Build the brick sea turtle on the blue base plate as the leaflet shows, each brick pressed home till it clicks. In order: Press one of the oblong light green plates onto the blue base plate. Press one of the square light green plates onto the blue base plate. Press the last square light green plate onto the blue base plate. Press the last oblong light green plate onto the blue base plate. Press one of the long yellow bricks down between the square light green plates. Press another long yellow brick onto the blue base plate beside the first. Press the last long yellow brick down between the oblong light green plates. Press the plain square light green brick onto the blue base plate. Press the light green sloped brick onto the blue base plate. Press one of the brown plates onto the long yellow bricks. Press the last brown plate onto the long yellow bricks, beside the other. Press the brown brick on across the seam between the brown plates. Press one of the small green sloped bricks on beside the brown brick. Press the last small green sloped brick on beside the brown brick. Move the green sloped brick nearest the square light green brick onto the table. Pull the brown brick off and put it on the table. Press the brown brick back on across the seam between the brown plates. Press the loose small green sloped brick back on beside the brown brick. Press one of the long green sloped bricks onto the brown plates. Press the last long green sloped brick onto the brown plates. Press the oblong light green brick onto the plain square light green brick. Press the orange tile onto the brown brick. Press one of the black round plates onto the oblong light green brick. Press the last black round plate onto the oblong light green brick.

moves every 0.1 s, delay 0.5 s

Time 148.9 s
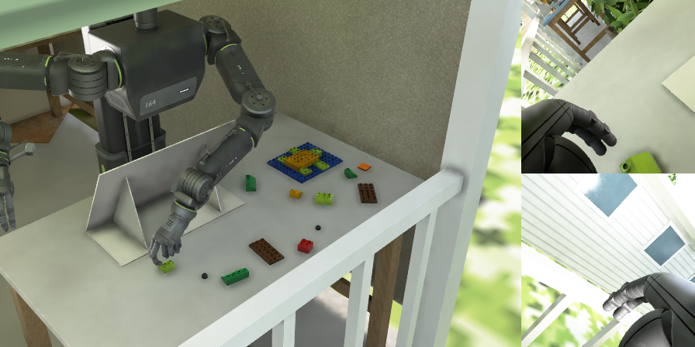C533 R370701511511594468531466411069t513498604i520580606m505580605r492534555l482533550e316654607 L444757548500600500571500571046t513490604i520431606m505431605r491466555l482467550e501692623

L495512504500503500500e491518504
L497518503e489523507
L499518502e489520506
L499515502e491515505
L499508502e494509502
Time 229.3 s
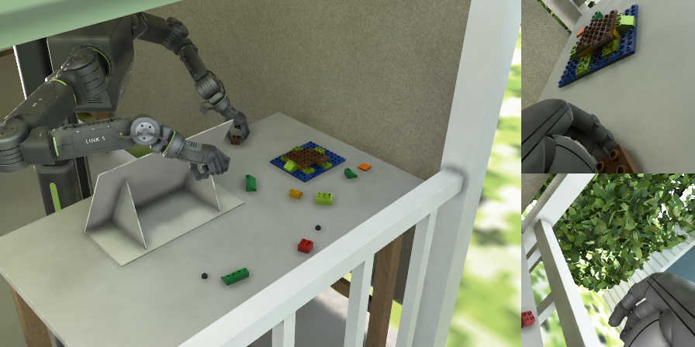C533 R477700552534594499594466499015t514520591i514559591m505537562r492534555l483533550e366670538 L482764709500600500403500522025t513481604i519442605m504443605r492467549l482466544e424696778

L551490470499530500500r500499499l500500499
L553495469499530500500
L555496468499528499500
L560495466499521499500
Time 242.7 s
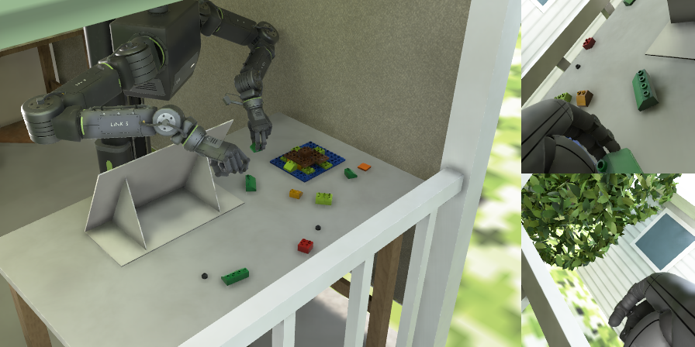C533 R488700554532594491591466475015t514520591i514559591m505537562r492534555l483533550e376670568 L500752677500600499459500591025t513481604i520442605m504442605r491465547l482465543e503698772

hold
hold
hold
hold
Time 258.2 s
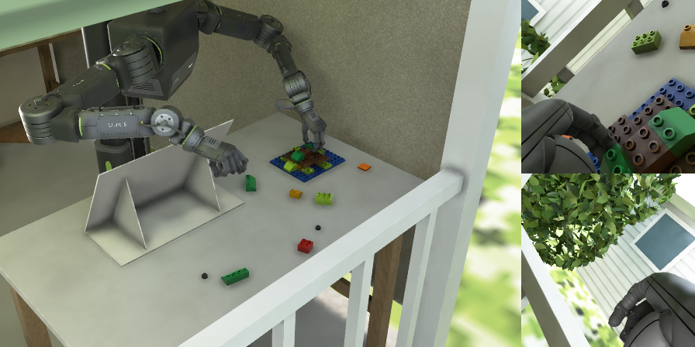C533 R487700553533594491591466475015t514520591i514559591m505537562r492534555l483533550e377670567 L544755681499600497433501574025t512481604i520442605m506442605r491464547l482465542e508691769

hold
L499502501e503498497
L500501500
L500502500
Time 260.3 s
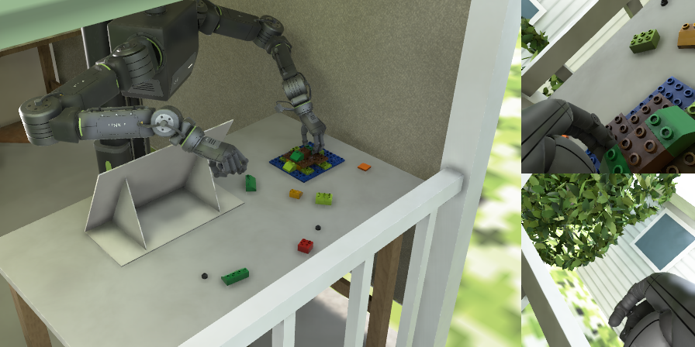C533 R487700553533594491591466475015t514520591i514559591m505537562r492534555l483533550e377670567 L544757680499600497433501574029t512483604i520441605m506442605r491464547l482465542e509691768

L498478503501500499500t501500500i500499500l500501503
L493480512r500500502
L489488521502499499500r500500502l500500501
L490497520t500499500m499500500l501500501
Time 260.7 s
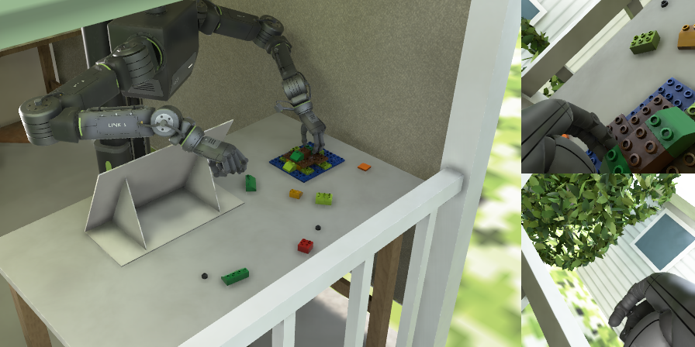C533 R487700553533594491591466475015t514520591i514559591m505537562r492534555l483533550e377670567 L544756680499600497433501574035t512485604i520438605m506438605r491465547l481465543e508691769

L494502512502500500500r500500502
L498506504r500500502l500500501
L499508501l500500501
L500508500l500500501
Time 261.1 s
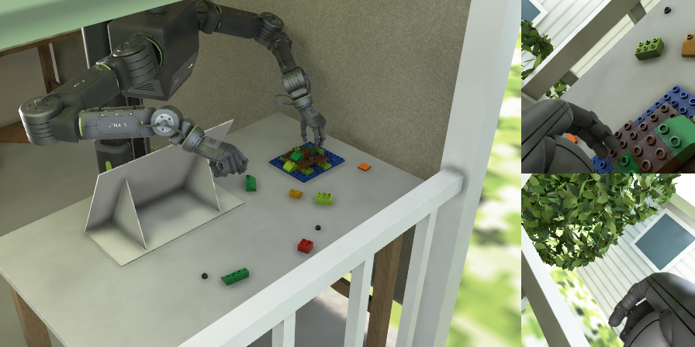C533 R487700553533594491591466475015t514520591i514559591m505537562r492534555l483533550e377670567 L543750682500600498433501574037t513486604i520436605m506436605r491466552l481466546e507688773

L499507501r500500501l500500501
L499506501l500500501
L499506501l500500501
L499507501i500500501
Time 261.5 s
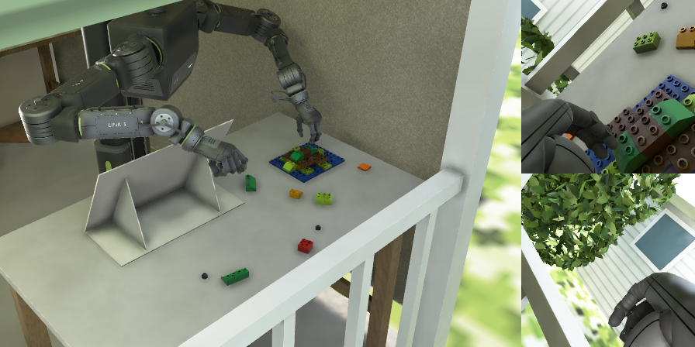C533 R487700553533594491591466475015t514520591i514559591m505537562r492534555l483533550e377670567 L541751686500600500433500574037t513486604i520436605m505436605r492466554l482467548e506688774

L499509501
L499510501l501500501
L499511502
L499511502i501498501
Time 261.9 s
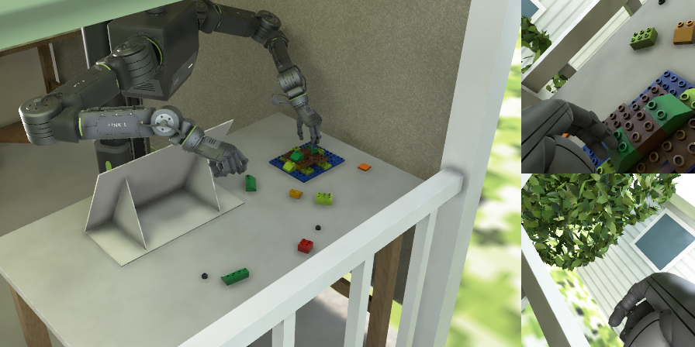C533 R487700553533594491591466475015t514520591i514559591m505537562r492534555l483533550e377670567 L541753686500600500433500574037t513486604i520436605m505436605r492466555l482467549e506689774

hold
Li501497501
hold
L498511502
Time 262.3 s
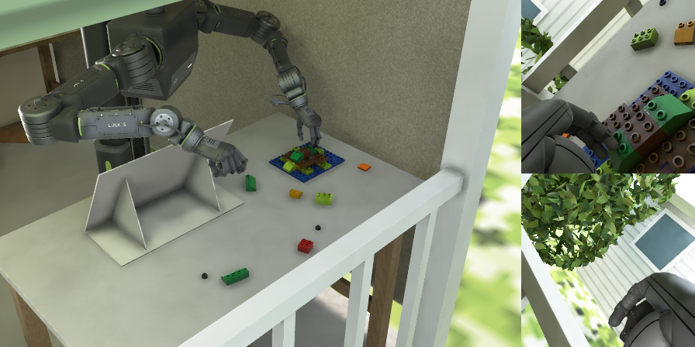C533 R487700553533594491591466475015t514520591i514559591m505537562r492534555l483533550e377670567 L541753686501600499433502574036t513486604i519437605m505436605r492466555l482467549e506689774

Li502496502
Rt511505502i499508504m500500505r500499501
Rt531520500i500526507m499509527r500498512l500498504 Li502495502
Rt540537490i504546500m498545543r497519539l497505524
Rt531549478i508550488m498582524r493563541l490534537
Rt506550471i506532487m500582496r493588512l481563522 Li502494501
Rt491535477i506516488m500551480r496570488l485563499
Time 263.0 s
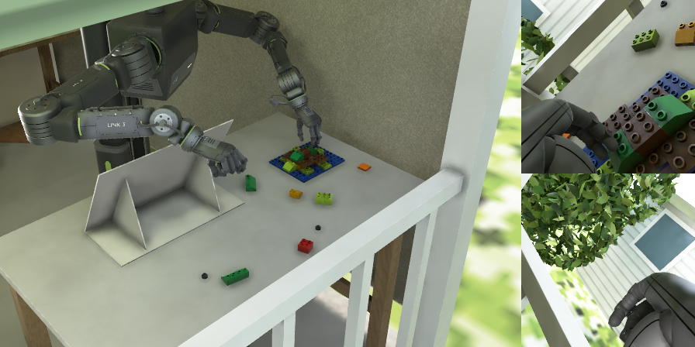C533 R487700553533594491591466475015t514520591i514559591m505537562r492534555l483533550e377670567 L541753686502600498433503574036t513486604i519438605m505436605r492466555l482467550e506690774

Rt490517488i503504496m501511492r500525488l494533492
Rt495503500i502498502m500494505r501502497l499510493 Li502493501
Rt497493509i502489510m500454518r502476513l501495504
Rt491487514i502483513m500419495r504435506l507465509
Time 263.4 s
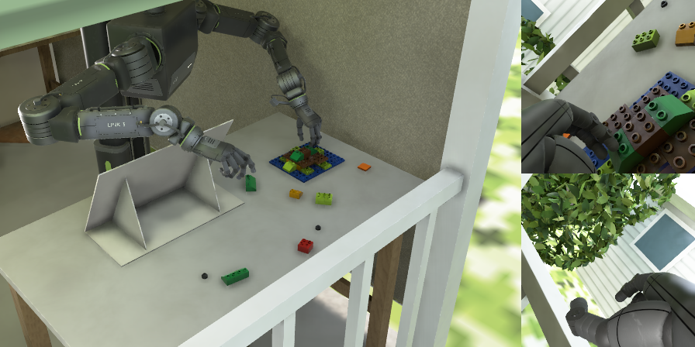C533 R487700553533594491591466475030t559561580i518610590m503596606r487569602l474547583e377670567 L541753686502600498433503574036t513486604i520438605m505436605r492466555l482467550e506690774

Rt482483513i502482512m501421461r506419473l515438490
Rt483486510m504455449r505441453l515443466
Rt487493503r503479456l513472460 Li503493501
Ri500495503m499499491
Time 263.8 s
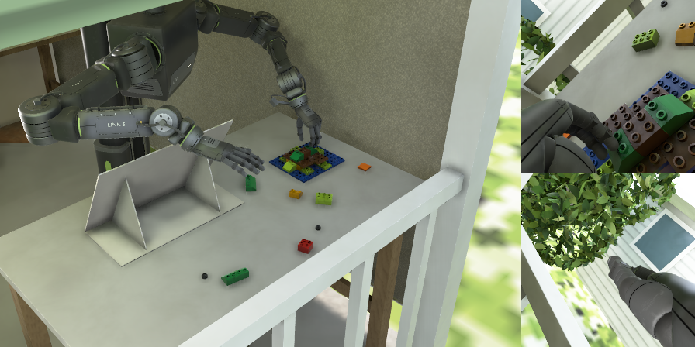C533 R487700553533594491591466475020t550585564i522616586m504619594r486614589l465596578e377670567 L541753686502600498433503574036t513486604i520437605m505436605r492466555l482467550e505690774

Rt498498499i500495503m500500496r500501493l500500494 Li503492502
R503499502l500500497 L499510501
R511496511500499500500 L499504500501500501500i502492502
R523492522500497501500 L499498500500500500500
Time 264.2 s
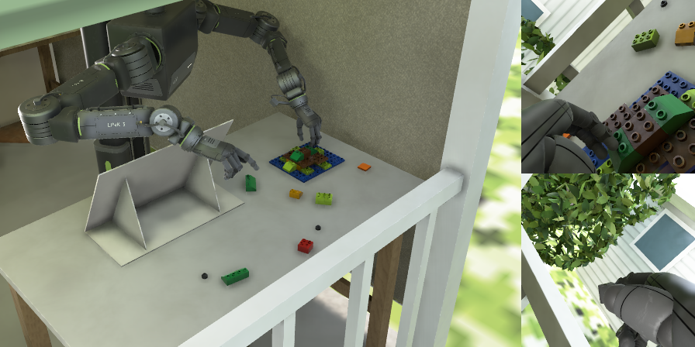C533 R487700553533594491591466475000t531568580i525597599m505533561r492531562l481532562e377670567 L541753686502600498433503574036t513486604i520437605m505436605r492466555l482467550e505690774

R536492536500492502500 L500494499
R546493547501487504500 L501492500t500502500i501492499m500498500
R549495554501483504500 L500492500t500505500i500493499m500496500
R549497556501481505500 L499494500t500504500i499498499
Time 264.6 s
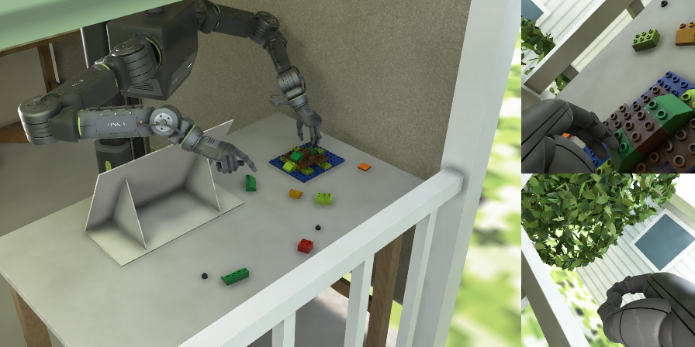C533 R487700553533594491591466475000t528566579i525593602m505534555r492532550l482531548e377670567 L541753686502600498433503574036t513486604i520437605m505436605r492466555l482467550e505690774

R548499557500479505500 L501496495502500501500i498504499
R547502557500478506500 L503498490e510497486
R542510558500476506500e568483497 L505499486502500501500i499504500
R535518558499476506500e563487501 L505500485
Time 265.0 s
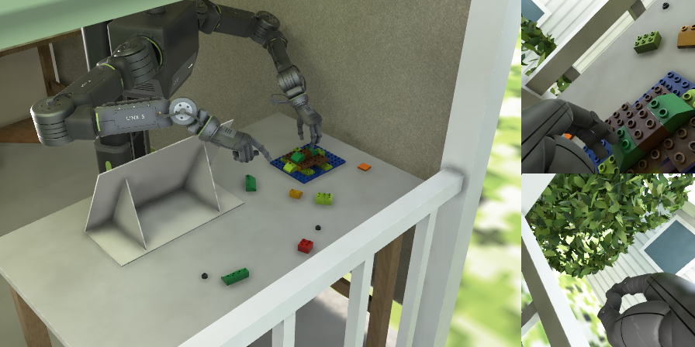C533 R500698566530595495594469485000t528565579i525592602m505534554r492532550l482531546e393666559 L541752686502600498433503574042t513486604i522428606m505435605r492466555l482467550e505689775

R525527558498475506500e557491505 L504499490i500501500
R517535558498475506500
R511541557498475505500
R508545555498475505500
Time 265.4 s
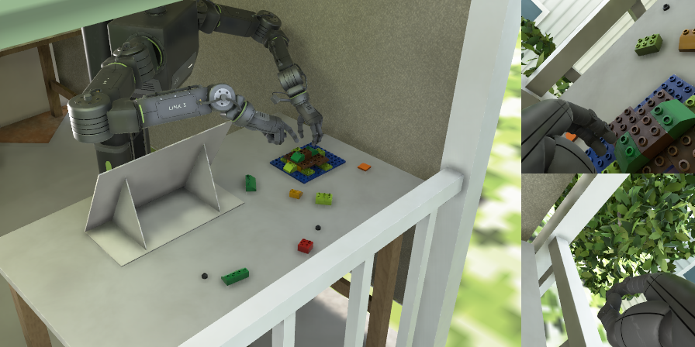C533 R517698586524597502597476509000t528565579i525592602m505534554r492532550l482531546e418660555 L542750684501600500433501574046t513489604i520430605m505432605r492466555l482467550e508688771

R506547555497475505500
R506548555497476505500
R505549556496477504500
R505549556496479504500e554519533
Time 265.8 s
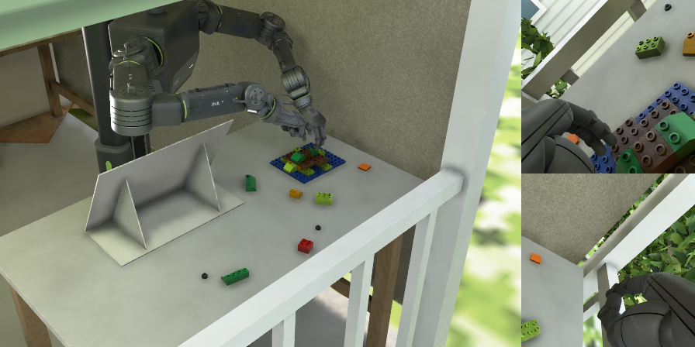C533 R526708607514599506591485539000t528565579i525592602m505534554r492532550l482531546e438658557 L543750680500600500433500574045t513490604i520431605m505432605r492466555l482467550e510689769

R505551556496481503500e550522536
R505552552497483502500e545527539
R503549539498487501500e533527533
R501541524499491501500
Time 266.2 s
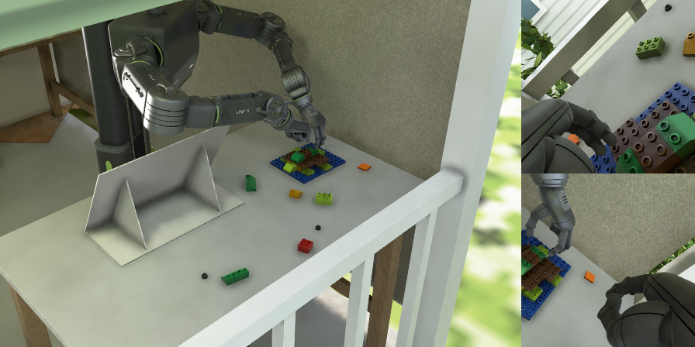C533 R529725626506600505576493565000t528565579i525592602m505534554r492532550l482531546e456663564 L544750680500600500433500574045t513490604i520431605m505432605r492466555l482467550e510689769

R499526510499495500500
hold
hold
hold
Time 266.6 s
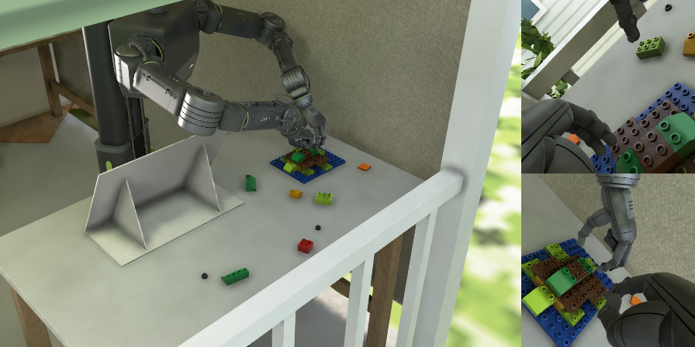C533 R531743646500600501559499581000t528565579i525592602m505534554r492532550l482531546e472671577 L544750680500600500433500574045t513490604i520431605m505432605r492466555l482467550e509688769

hold
hold
R499500500
hold
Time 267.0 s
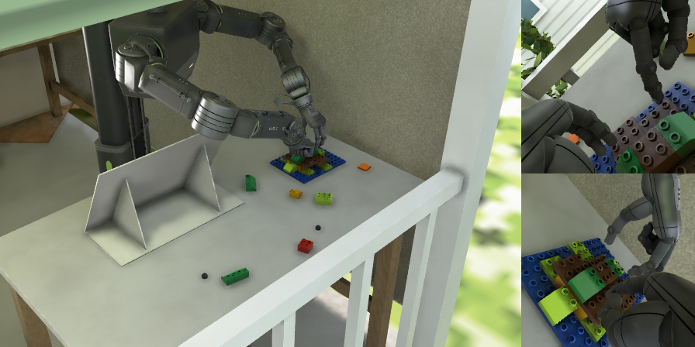C533 R531751650500600500554500584000t528565579i525592602m505534554r492532550l482531546e475675580 L544750680500600500433500574045t513490604i520431605m505432605r492466555l482467550e509688769

R499501499 L498500499
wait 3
R502503502500502500500 L499499500
R505507503
R505512503500502500500
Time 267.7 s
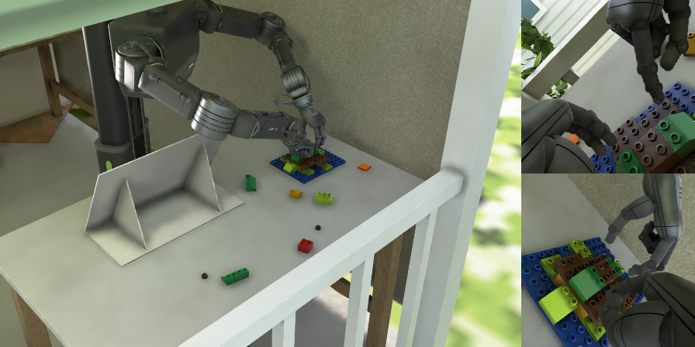C533 R531752649500600500554500584000t528565579i525592602m505534554r492532550l482531546e474675580 L543750680500600500433500574045t513490604i520431605m505432605r492466555l482467550e509688769

R502513501
R499512500
R499510500
hold
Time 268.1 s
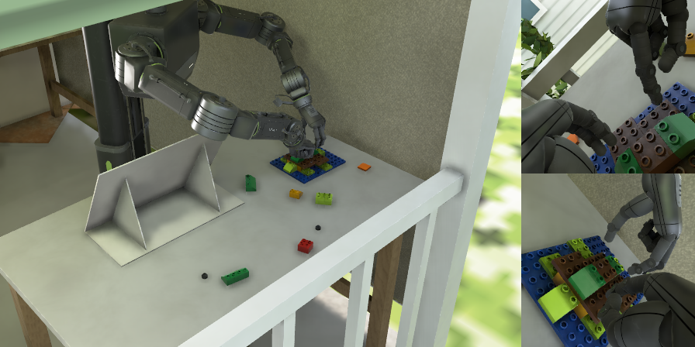C533 R532752650500600500555500584000t528565579i525592602m505534554r492532550l482531546e475676580 L543750680500600500433500574045t513490604i520431605m505432605r492466555l482467550e509688769

R499503500
hold
hold
hold
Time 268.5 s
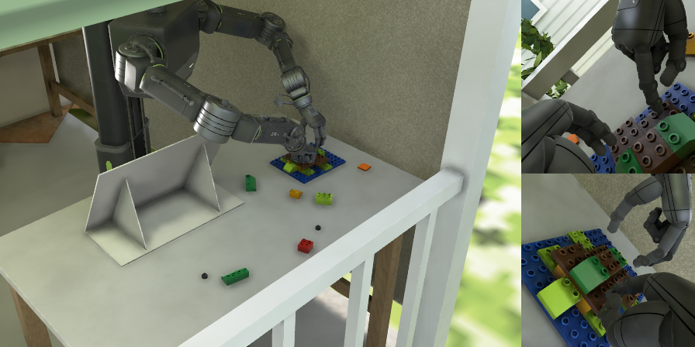C533 R533757650500600500556500583000t528565579i525592602m505534554r492532550l482531546e476678582 L543750680500600500433500574045t513490604i520431605m505432605r492466555l482467550e509688769

R498501500
R498503500
R499506500
R499508500
R499509500i499500500
R498510501
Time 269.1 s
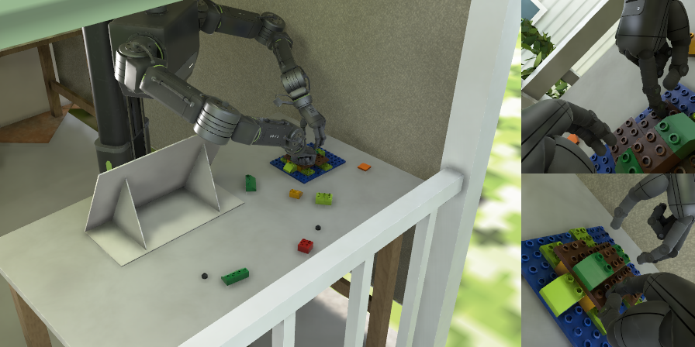C533 R533758650500600500556500583000t528565579i525592602m505534554r492532550l482531546e476680583 L543750680500600500433500574045t513490604i520431605m505432605r492466555l482467550e509688769

R499510501
R500510501498500501500i499497501
R500510501
R499511501
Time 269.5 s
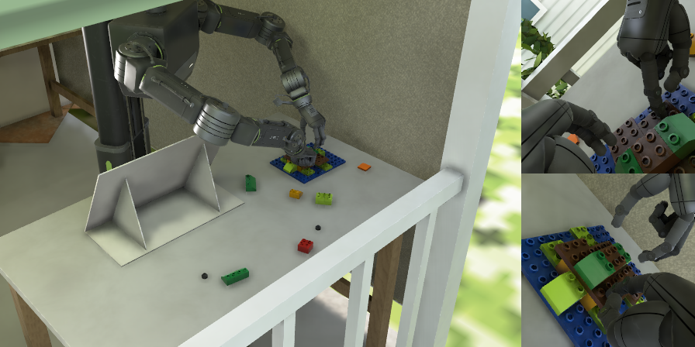C533 R533759650500600501556499583000t528565579i525593602m505534554r492532550l482531546e475681583 L543750680501600500433500574045t513490604i520431605m505432605r492466555l482467550e510688769

hold
Ri499493503
Ri499491504
Ri499490504
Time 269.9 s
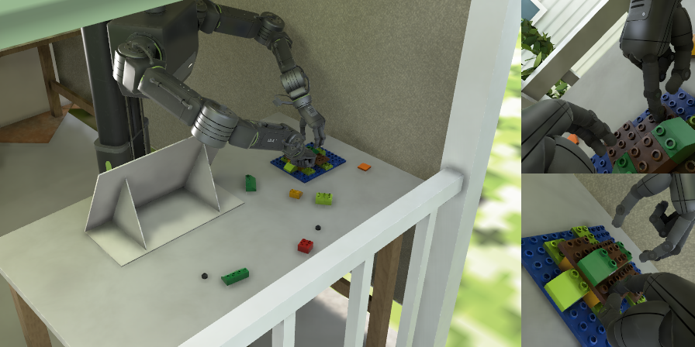C533 R533760650501600503556497583000t528565579i525597600m505534554r492532550l482531546e475682583 L543750680501600500433500574045t513490604i520431605m505432605r492466555l482467550e510688768

Ri499489505
Ri498488505
R499509500494500503500i498487505
R499508501492500505500
